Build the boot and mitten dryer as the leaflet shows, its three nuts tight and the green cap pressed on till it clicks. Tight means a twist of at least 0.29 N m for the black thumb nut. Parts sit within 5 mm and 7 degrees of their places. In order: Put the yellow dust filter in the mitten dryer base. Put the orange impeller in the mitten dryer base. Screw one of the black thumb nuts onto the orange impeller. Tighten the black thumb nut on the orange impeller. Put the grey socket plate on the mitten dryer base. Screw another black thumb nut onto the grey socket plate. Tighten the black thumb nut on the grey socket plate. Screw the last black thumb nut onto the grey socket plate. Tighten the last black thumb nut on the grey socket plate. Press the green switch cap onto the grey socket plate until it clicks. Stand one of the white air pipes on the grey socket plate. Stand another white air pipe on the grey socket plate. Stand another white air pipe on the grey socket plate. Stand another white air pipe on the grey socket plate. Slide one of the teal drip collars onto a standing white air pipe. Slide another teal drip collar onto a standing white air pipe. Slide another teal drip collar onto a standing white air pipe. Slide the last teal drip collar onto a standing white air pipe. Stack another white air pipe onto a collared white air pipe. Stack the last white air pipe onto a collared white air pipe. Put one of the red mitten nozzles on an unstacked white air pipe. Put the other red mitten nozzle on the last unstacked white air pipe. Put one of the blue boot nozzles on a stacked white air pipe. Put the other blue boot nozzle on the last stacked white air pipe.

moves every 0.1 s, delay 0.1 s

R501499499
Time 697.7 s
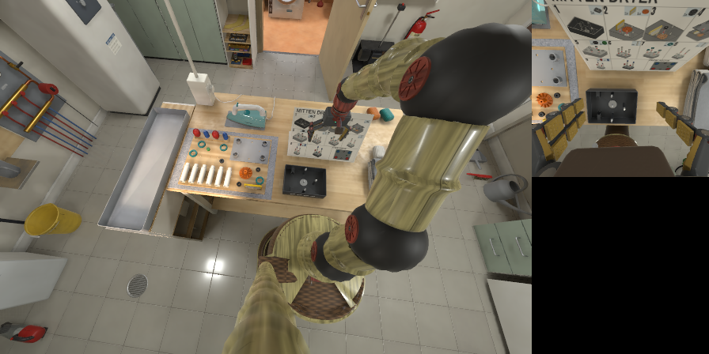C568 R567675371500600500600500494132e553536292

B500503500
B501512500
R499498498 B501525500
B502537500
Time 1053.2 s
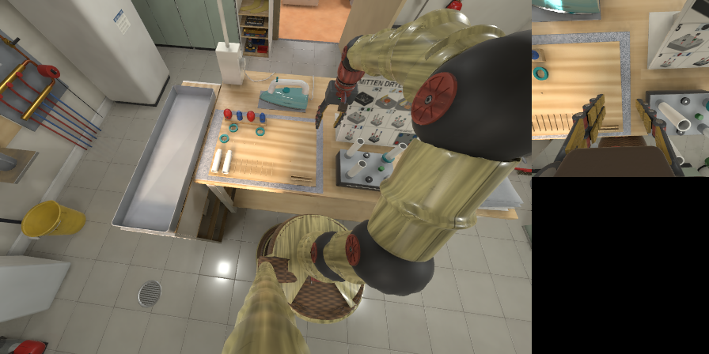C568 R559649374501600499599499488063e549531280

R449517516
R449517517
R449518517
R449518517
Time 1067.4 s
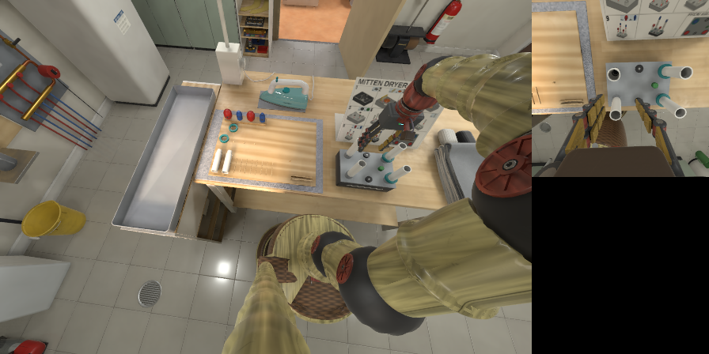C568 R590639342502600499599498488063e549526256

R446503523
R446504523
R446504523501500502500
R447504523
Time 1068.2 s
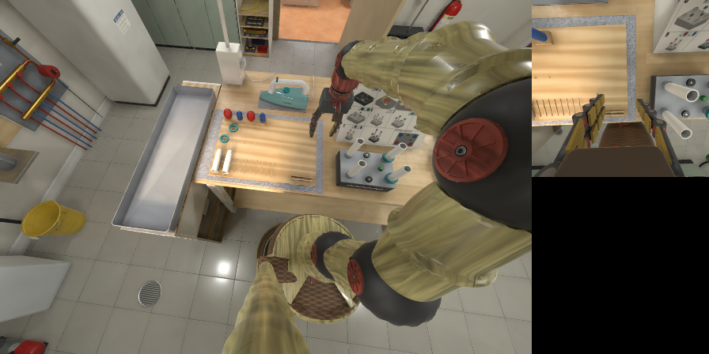C568 R550643360501600500599499488063e546527265

R448508523
R448508523
R448509523
R448508523
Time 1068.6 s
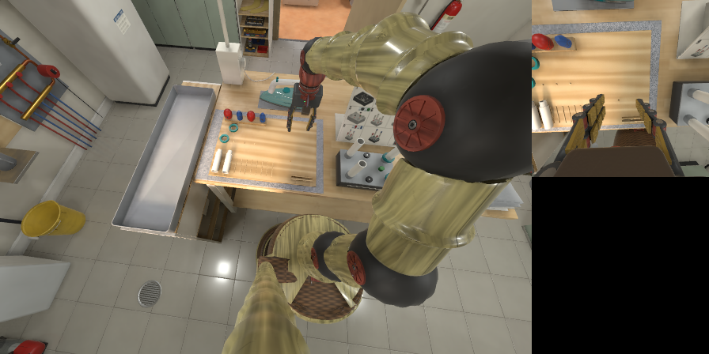C568 R529646369501600500599499488063e542530275

R448508523
R448509523
R448509523
R448509523
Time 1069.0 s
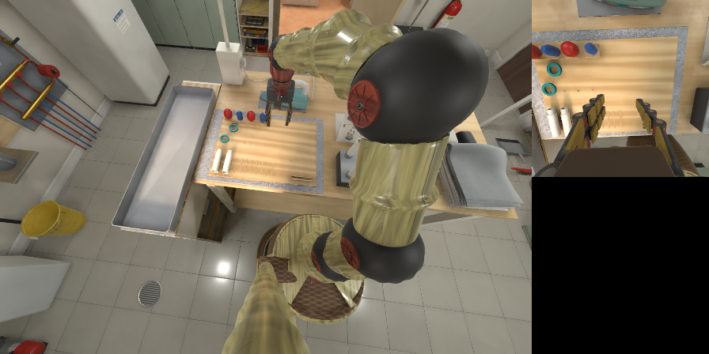C568 R505651380501600499599499488063e532535289

R448508523
R448509523
R448509523
R448511523
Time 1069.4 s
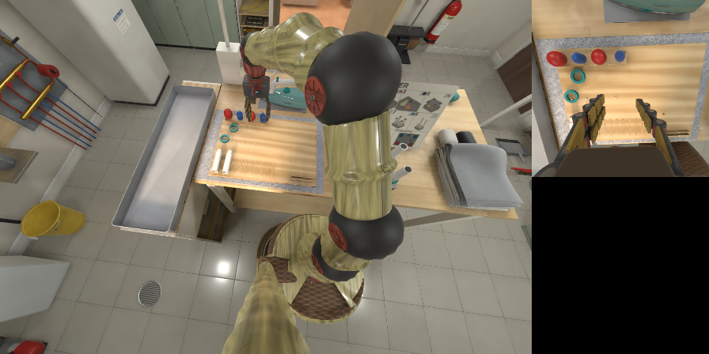C568 R487654388501600500599499488063e525541297

R448511523
R449513523
R451516522
R458519519
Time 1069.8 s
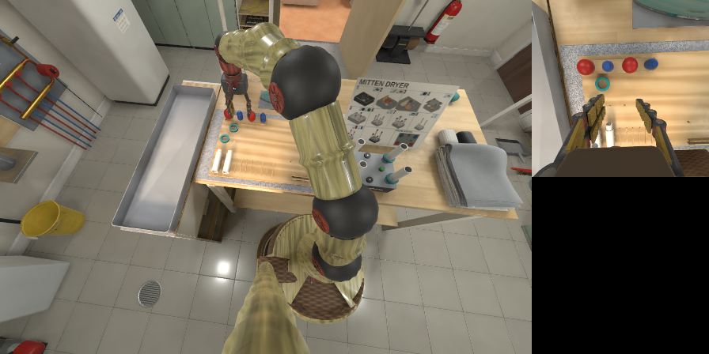C568 R464660398501600499599499488063e510554311

R467520515
R481520509
R492517504
R500511500
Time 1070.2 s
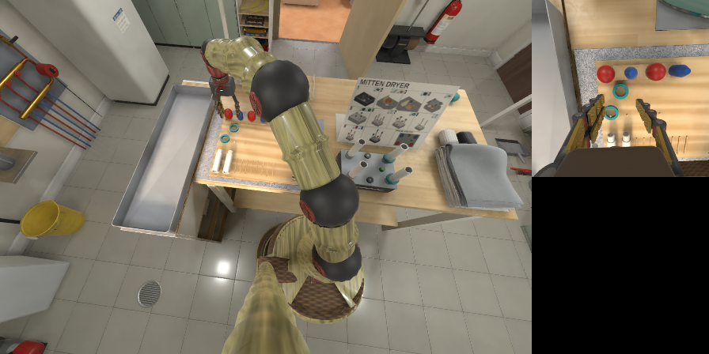C568 R455668403501600500599499488063e505562316

hold
hold
hold
hold
hold
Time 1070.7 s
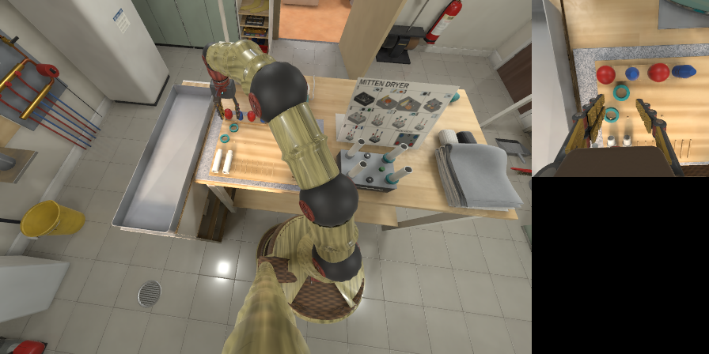C568 R454669403500600500599500488063e504562317

hold
R502498498
hold
R502498499
hold
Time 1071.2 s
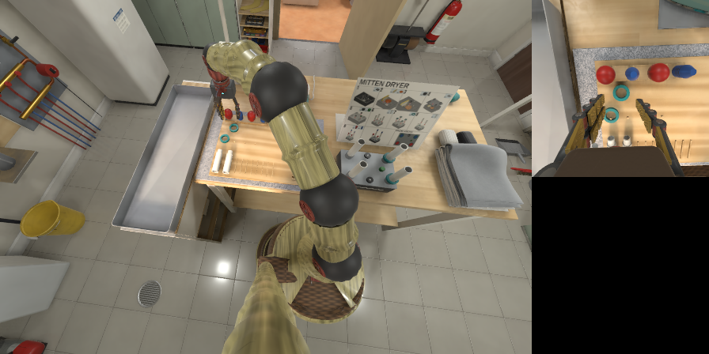C568 R455670403500600500599500488063e504562317

hold
hold
R502506499
R502514499
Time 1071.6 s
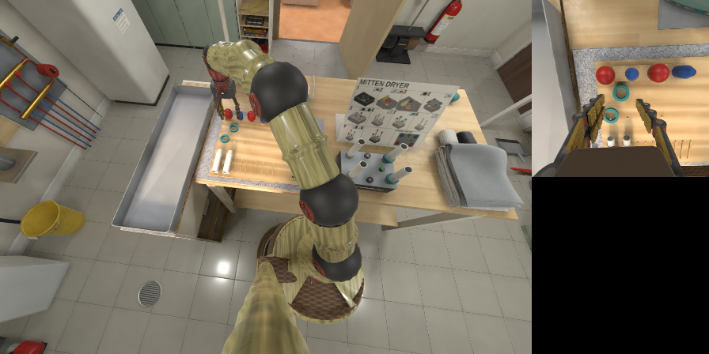C568 R455670403500600500599500488063e504563317

R502521499
R501520499
R501520498
R502520498
